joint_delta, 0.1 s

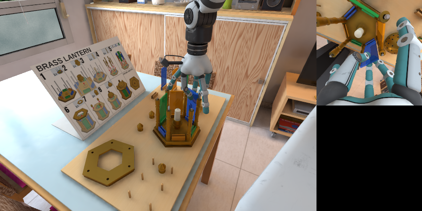R joints 14 24 122 0 37 83, 477 -101 154, -4 1 -100, -13 -99 -1, 3, tips 0 -8 147, 93 -31 143, 7 8 147, -6 8 148, -93 -30 143. Torso joints 693. Camera 146 329 488, 63 -52 -58, -64 -77 -1

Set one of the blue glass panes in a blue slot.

R501510500500489499497t500505497i500500501m495496497r506493495l499500499
